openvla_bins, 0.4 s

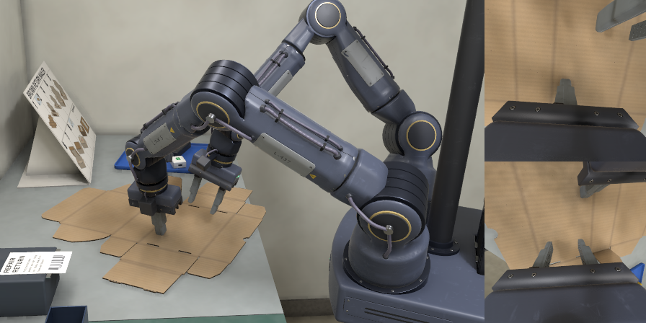R -93 100 1341, -32 84 44, -88 -43 18, 50. L -189 155 1293, 5 82 58, 94 16 -30, 0. Base. Camera 632, 4 -93 -36

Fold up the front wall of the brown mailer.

121 147 138 128 128 128 116 128 128 128 128 128 128 0 128 128 128
